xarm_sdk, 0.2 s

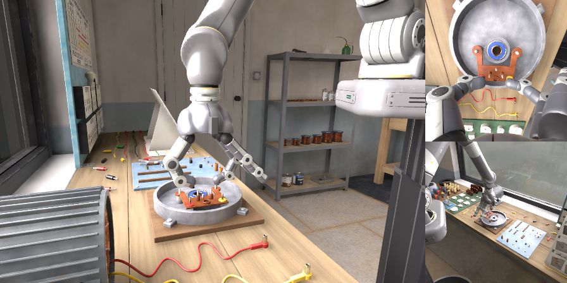R 478 281 72, 0 2 -100, -86 -52 -1, 37, tips 0 -32 158, 30 125 156, 0 29 160, -30 125 157. Base. Camera 339 792 286, 23 -95 -22, -97 -23 0
arm.set_servo_cartesian([477.9, 281.4, 72.0, -179.4, 0.8, -58.9])
arm.set_gripper_position(207)
arm.move_thumb(0.0, -31.9, 158.4)
arm.move_index(30.3, 125.3, 156.5)
arm.move_middle(0.0, 28.5, 159.8)
arm.move_ring(-30.3, 124.8, 156.9)
base.move(0.0, 0.0, 0.0)

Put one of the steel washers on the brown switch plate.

arm.set_servo_cartesian([482.6, 259.6, 69.9, -179.4, 0.8, -58.9])
arm.set_gripper_position(139)
arm.move_thumb(0.0, -23.9, 157.4)
arm.move_index(30.3, 125.3, 156.3)
arm.move_middle(0.0, 21.5, 159.8)
arm.move_ring(-30.3, 124.7, 157.0)
base.move(0.1, 0.0, 0.0)
